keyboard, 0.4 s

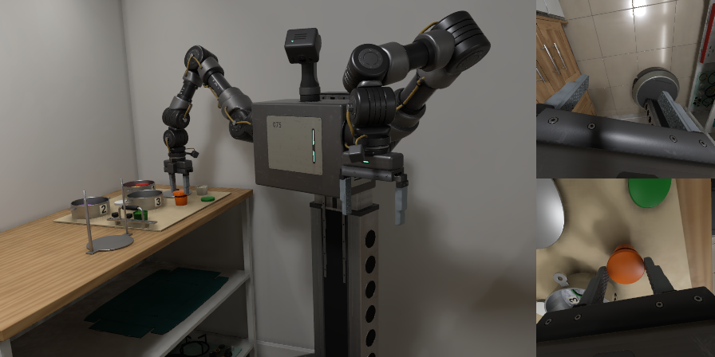R -368 452 1977, 0 100 -1, 84 0 -54, 57. L 192 285 975, 0 100 0, -73 0 69, 110. Base. Camera 1368, -1 21 98, 100 4 0

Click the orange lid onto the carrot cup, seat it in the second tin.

R> f19 w1 x12
